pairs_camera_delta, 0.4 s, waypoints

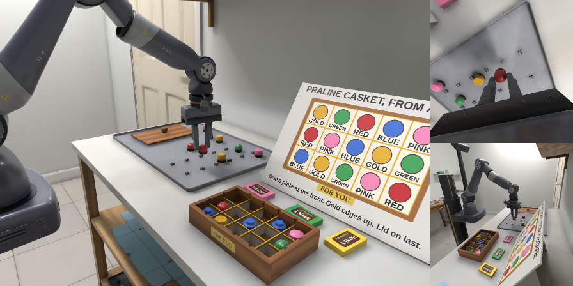R -39 4 913, 0 94 35, -90 16 -41, 27. Base. Camera 393, 1 -94 -34

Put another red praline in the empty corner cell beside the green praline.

position x=+44 y=+42 z=-138 rotation rx=-0.4 ry=+10.3 rz=+3.7 grip=-4 | base forward=+0 left=+0 turn_left=+0.0
